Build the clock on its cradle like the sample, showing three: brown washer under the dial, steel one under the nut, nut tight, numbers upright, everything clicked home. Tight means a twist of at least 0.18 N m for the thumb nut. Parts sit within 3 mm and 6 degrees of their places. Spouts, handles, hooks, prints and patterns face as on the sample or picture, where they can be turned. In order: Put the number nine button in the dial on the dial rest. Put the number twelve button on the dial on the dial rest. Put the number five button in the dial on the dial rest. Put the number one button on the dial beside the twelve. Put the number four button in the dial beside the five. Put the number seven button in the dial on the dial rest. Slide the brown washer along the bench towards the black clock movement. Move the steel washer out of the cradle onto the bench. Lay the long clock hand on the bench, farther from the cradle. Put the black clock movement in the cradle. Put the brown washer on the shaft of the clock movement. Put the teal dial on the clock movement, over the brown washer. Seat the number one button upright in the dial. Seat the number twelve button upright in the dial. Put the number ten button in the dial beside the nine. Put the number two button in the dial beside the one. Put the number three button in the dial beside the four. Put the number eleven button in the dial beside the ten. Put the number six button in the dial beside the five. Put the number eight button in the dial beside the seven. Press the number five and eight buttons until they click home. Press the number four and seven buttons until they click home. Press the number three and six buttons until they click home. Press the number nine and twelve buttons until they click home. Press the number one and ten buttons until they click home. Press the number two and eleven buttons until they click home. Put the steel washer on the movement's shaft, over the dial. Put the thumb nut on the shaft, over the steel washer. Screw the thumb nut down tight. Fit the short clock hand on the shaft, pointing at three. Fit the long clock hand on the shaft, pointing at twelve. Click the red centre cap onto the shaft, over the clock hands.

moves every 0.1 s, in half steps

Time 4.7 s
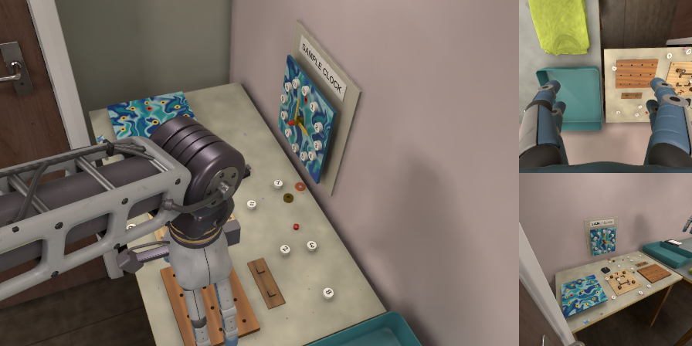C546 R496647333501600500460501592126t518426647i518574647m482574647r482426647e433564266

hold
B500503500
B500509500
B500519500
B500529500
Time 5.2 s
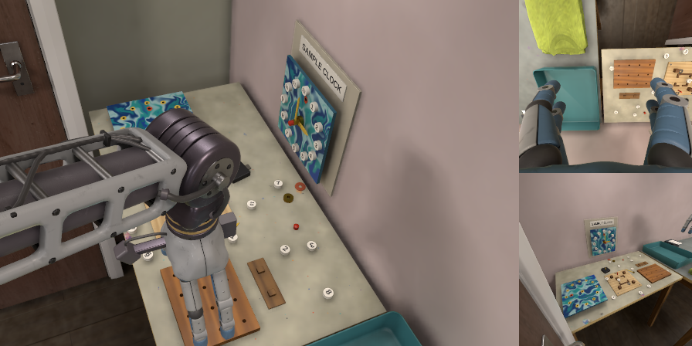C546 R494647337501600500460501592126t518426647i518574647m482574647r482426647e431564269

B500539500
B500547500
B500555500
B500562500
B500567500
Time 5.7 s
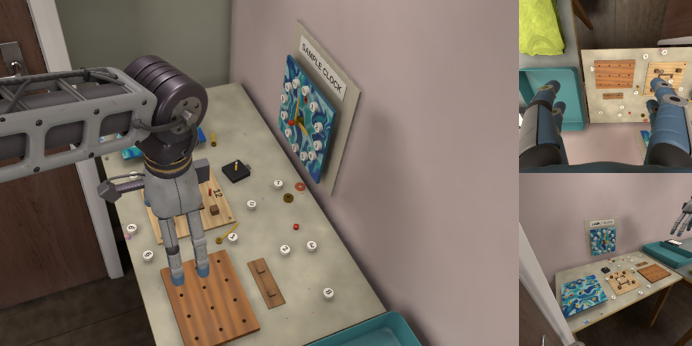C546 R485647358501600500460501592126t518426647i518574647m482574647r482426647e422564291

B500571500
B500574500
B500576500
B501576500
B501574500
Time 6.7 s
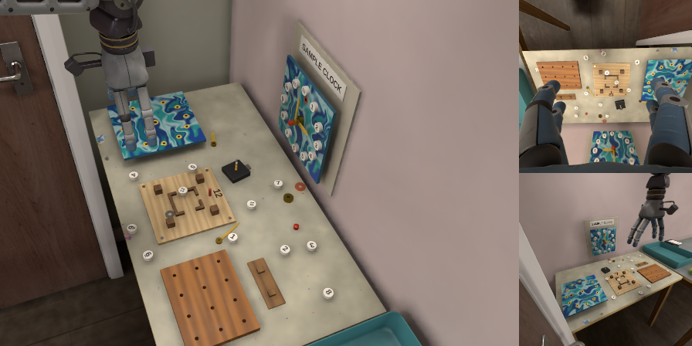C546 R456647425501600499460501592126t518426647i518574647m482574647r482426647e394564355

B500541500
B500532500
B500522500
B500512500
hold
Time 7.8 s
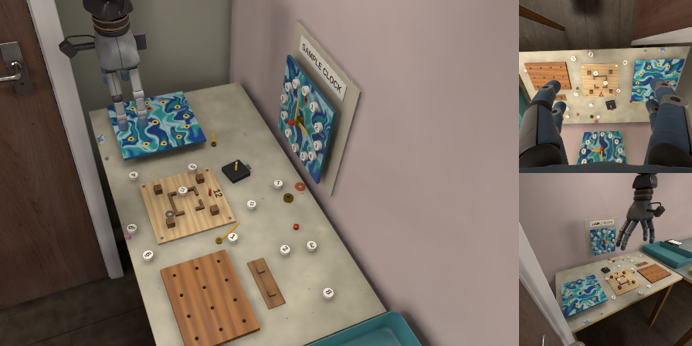C546 R452648436501600499461501592126t518428647i518572647m482572647r482428647e388564369

R501542485499514497500t500510500i500490500m500490500r500510500
R499554483499518497500t500510500i500490500m500490500r500510500
R500562481499522497500t500509500i500490500m500490500r500510500
R502562480499524497500t500507500i500490500m500490500r500510500
R502560480499526497500t500505500i500489500m500489500r500511500
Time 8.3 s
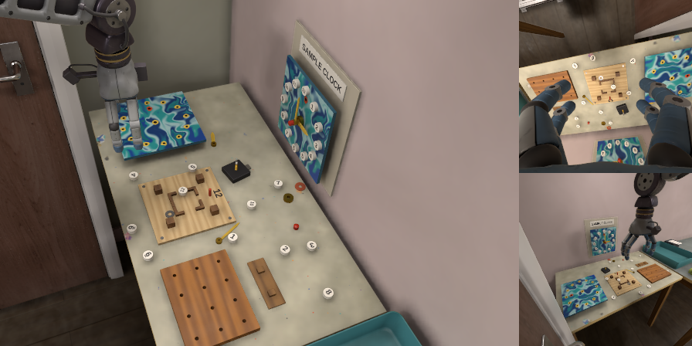C546 R452662431502600498478502597097t518443647i518556647m482556647r482444647e389564369

R502560480499528496500t500505500i500489500m500489500r500511500
R500562479499528496500t500506500i500489500m500489500r500511500
R500562479497528495500t500507500i500489500m500489500r500511500
R502562480497530497500t500508500i500489500m500489500r500511500
R502560480499530496500t500509500i500489500m500489500r500511500
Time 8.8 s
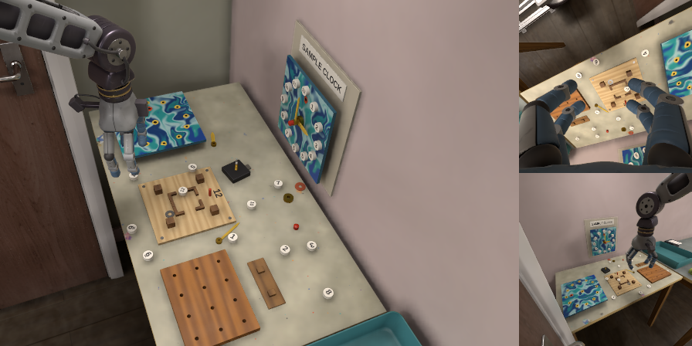C546 R452677426505600496503504600071t518453647i518539647m482539647r482461647e392565371

R500562479499530496500t500509500i500488500m500488500r500512500
R500562479499530496500t500509500i500488500m500488500r500512500
R500562481499530496500t500509500i500488500m500488500r500512500
R500560481500530494500t500509500i500494500m500494500r500506500
R500562479500528494500t500510500i500495500m500495500r500505500
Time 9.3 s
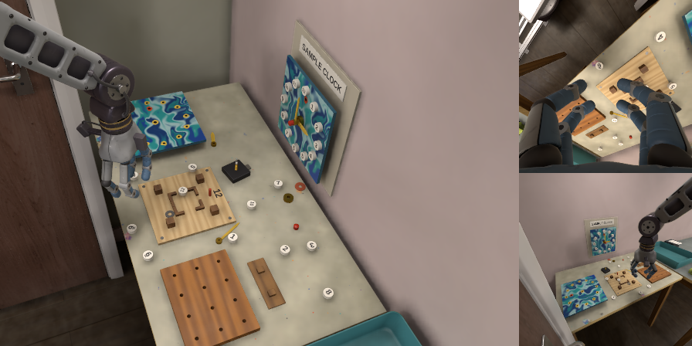C546 R452691422508600494526504596043t518466647i518525647m482525647r482475647e396567375

R502564480501528496500t500511500
R502562480501528496500t500504499i500492498m500492498r500508498
R502560480499528496500t500515495i500477491m500477491r500523491
R500560479499526496500t500503500i500501500m500501500r500499500
R500560481501524496500
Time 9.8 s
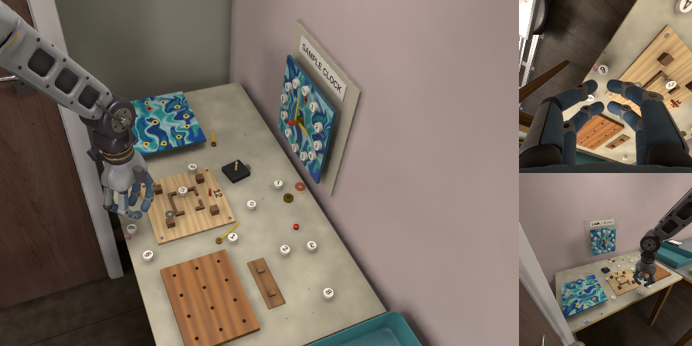C546 R453708416510599492550502586017t518480645i518513644m482513644r482487644e404571381

R499552485501518496500
R501542490501514496500
R500532494501510498500
R501524496501508498500
R501514498
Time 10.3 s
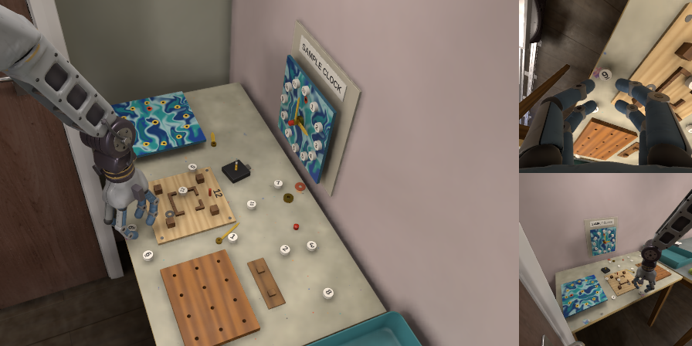C546 R453717414511599492559500581029t518478647i518522647m482522647r482478647e409574386

hold
hold
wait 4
R499512504
R496524505
R496532505
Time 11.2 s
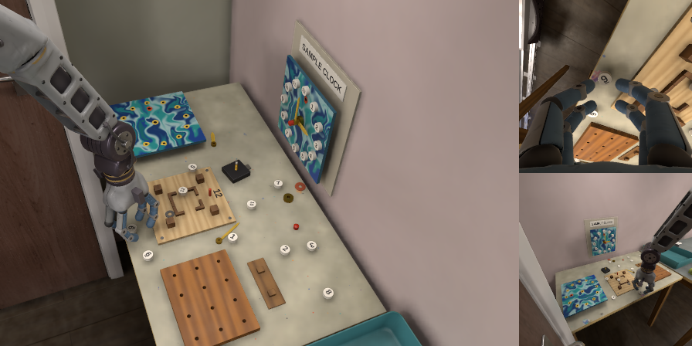C546 R453720414511599492559500581029t518478647i518522647m482522647r482478647e411576388

R497530501t500502500i500498500m500498500r500502500
R500520500t500506500i500495500m500495500r500505500
R500510500i500495500m500495500r500505500
Rt500506500i500495500m500495500r500505500
Rt500503499i500497499m500497499r500503499
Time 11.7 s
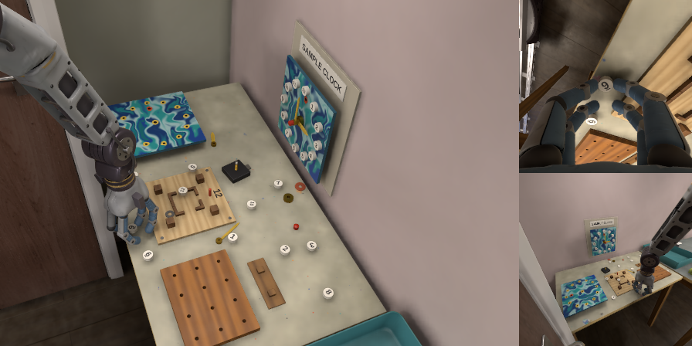C546 R452724415511599492559500581019t518483647i518519647m482518647r482482647e414578390

Rt500506498i500490497m500491497r500509497
Rt500510495i500484493m500486494r500514494
Rt500511495i500483493m500486494r500514494
Rt500512495i500482493m500490496r500510496
Ri500483494
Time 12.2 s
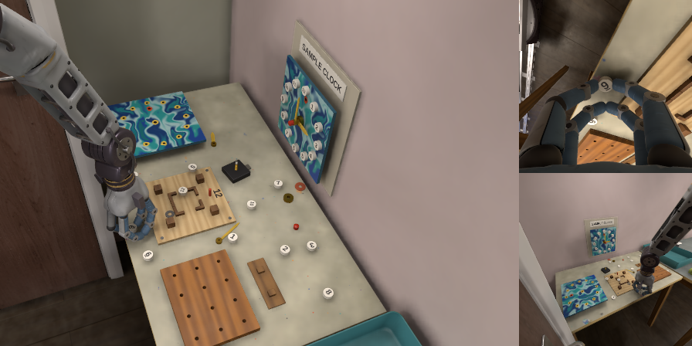C546 R452724415511599492559500581016t518484646i518517646m482506642r482494642e414578390

hold
hold
R500486500500504500500
R498474508500510500500
R488466536500520500500
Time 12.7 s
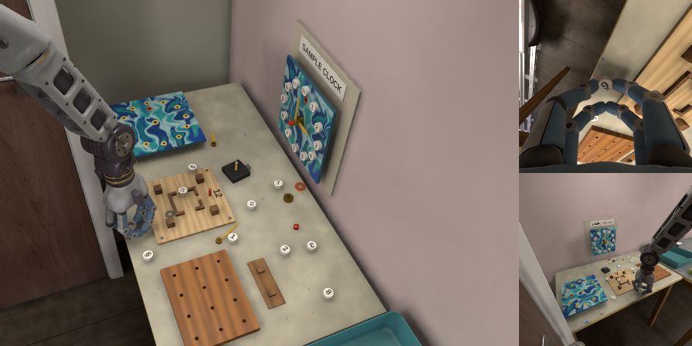C546 R452721416511599492563500578016t518484646i518517646m482506643r482494643e412577389

R478468573501528503500
R468472605501538503500
R462476622501546503500
R458480629502552501500
R458478629502556501500
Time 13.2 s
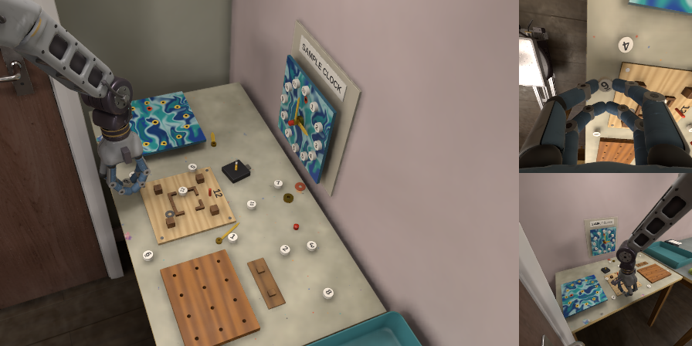C546 R445715440507599490584500554016t518484646i518517646m482506643r482494643e406579399

R457478631502556501500
R459478632501556503500
R460478630501554503500
R461480628500552500500
R462482618500546500500
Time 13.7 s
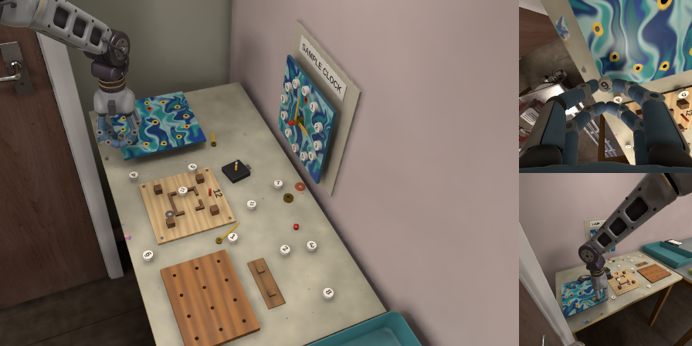C546 R433709476501599488600500505016t518484646i518517646m482506643r482494643e402587414

R467490601500538500500
R478502568500528500500
R488512538500516500500
R498512514500508500500
hold
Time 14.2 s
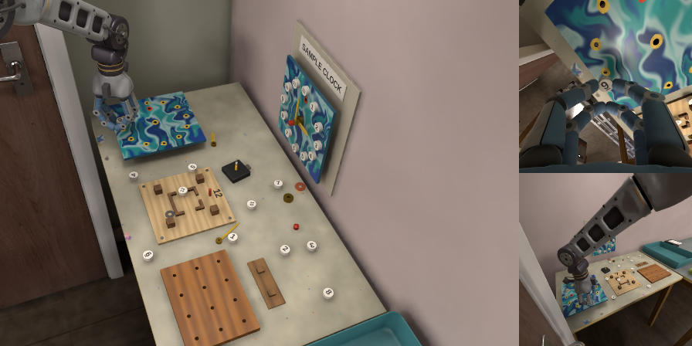C546 R430710488499599487599499487016t518484646i518517646m482506643r482494643e400595423

hold
hold
R500500500
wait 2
R499502502502500501500
R500504506502502501500
R501506509502504501500
R500508506
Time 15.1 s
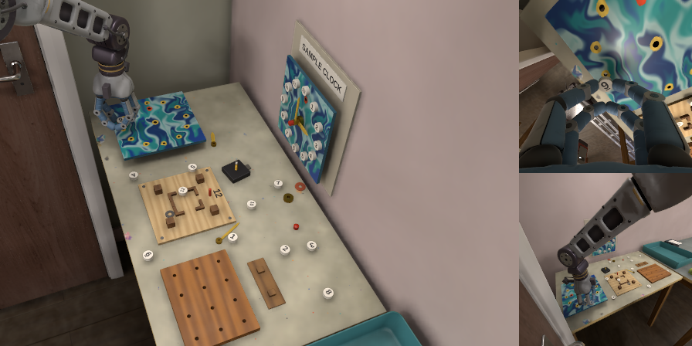C546 R430710489498599488599500486016t518484646i518517646m482506643r482494643e401596424

R501510504500502500500
R499512502
R500512500
R501512498
R500512500
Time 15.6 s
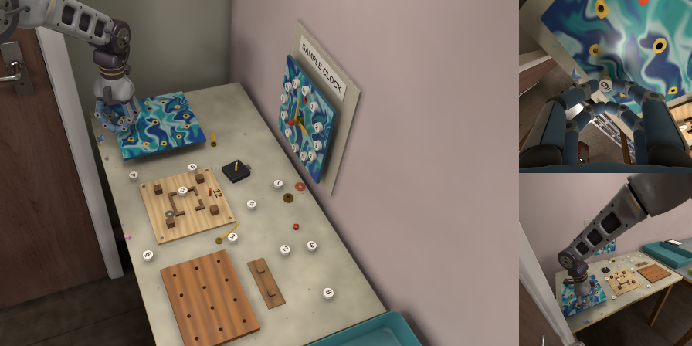C546 R430713490498599488599500485016t518484646i518517646m482506643r482494643e401597425

R500512500
R500510500t500509497i500486495m500495498r500505498
R500508500t500504499i500495498m500498499r500502499
R500504500t500499500i500501500m500501500r500499500
hold
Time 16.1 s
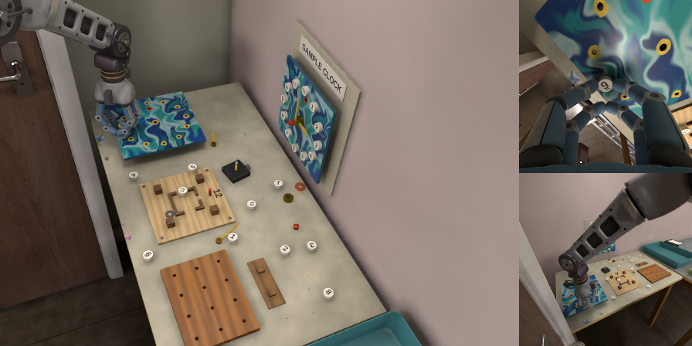C546 R430715490498599488599500485018t518483647i518518646m482507643r482493643e402598426

Rm500501500r500499500
Rt500499500i500501500m500501500r500499500
Rt500498500i500502500m500503500r500497500
Rt500494499i500505499m500508501r500492501
Rt500495500i500504500m500511503r500489503
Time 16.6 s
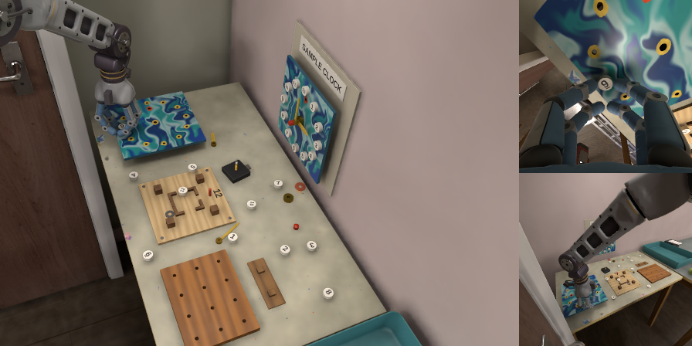C546 R430715490498599488599500485024t518480646i518520646m482510643r482490643e402598426

Rt500498500i500502500m500510503r500490503
Rm500507502r500493502
Rm500504501r500496501
Rm500503501r500497501
hold
hold
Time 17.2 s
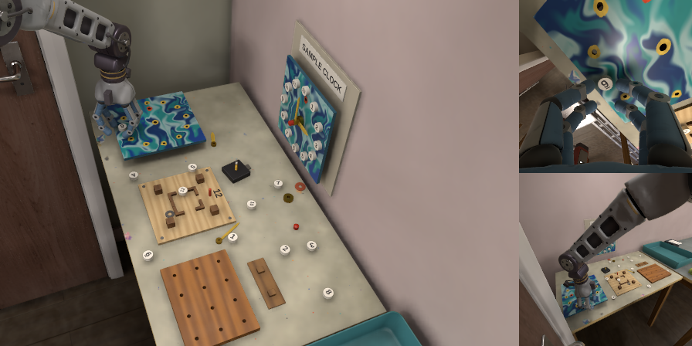C546 R430715490498599488599500485028t518478646i518522646m482522647r482478647e402598426

R503488499500504500500
R507478492499508502500
R528476471496518505500
R554486444493528508500
R580494421491540510500
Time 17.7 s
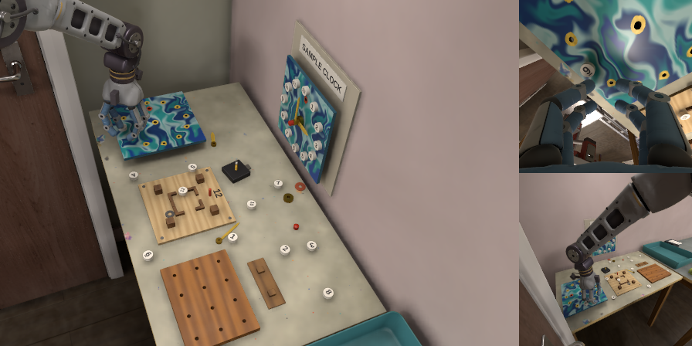C546 R437711482493599486596503471028t518478646i518522646m482522647r482478647e405596422

R588498409490548511500
R595502402486552512500
R595502402484552512500
R597502403482552511500
R594500404480550510500
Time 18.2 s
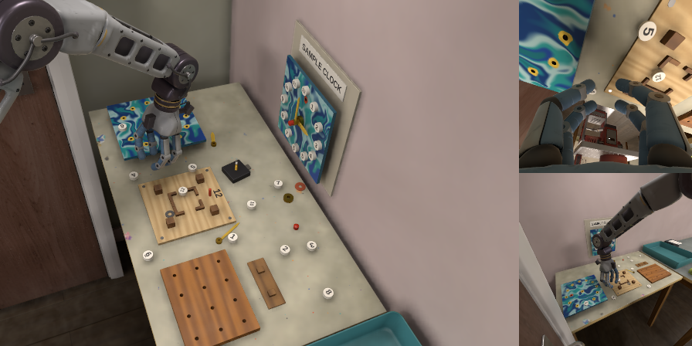C546 R459712458475595481573505432028t518478646i518522646m482522647r482478647e422597412

R585504412480544508500
R572508427483534507500
R548514450488524505500
R528518473493514502500
R509514490
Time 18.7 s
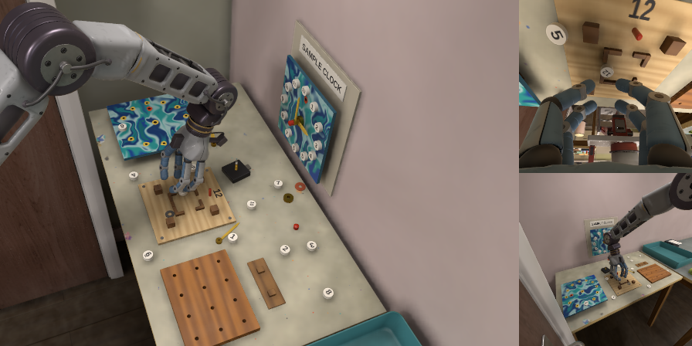C546 R472714444466591478555500416028t518478646i518522646m482522647r482478647e435603407

R503506497
hold
hold
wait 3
R500512500
R500524500
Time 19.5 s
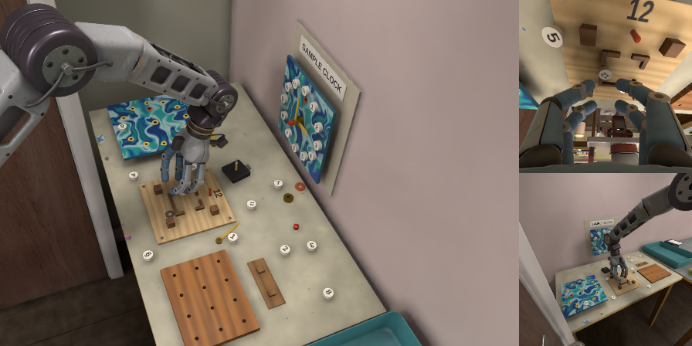C546 R472716443466592478555500416028t518478646i518522646m482522647r482478647e435603407

R500534500
R500530500
R500520500
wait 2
Rt500501500i500499500m500498500r500502500
Rt500504500i500496500m500495500r500505500
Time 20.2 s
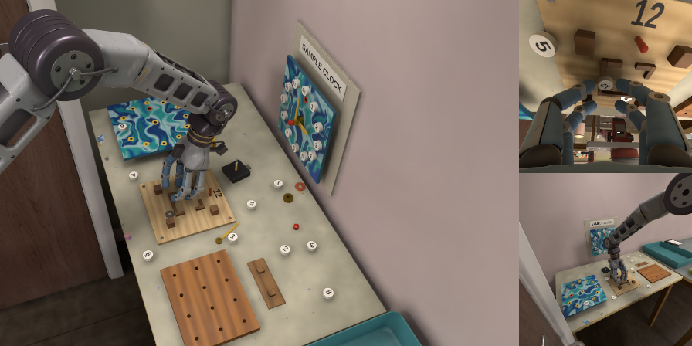C546 R472721443466592478555500416028t518478646i518522646m482522647r482478647e437606408

R500502500t500504500
Rt500504500i500496500m500495500r500505500
Rt500504500i500496500m500496500r500504500
Ri500496500
Rt500503499i500494498m500495498r500505498
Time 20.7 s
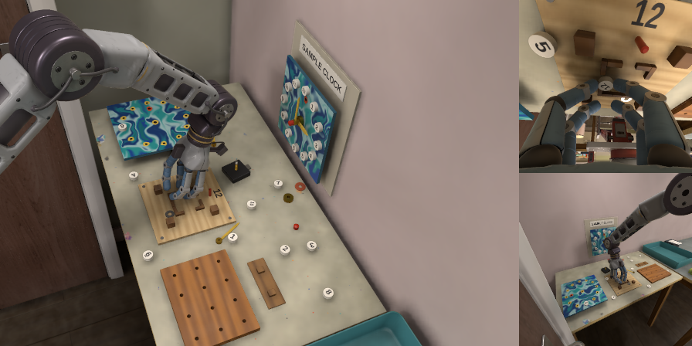C546 R472721443466592478555500416019t518483647i518518647m482515647r482485647e437606408

Rt500507497i500488495m500489495r500511495
Rt500511495i500484493m500485493r500515493
Rm500489495r500511495
Rt500512495i500484494m500492497r500508497
Rt500511496
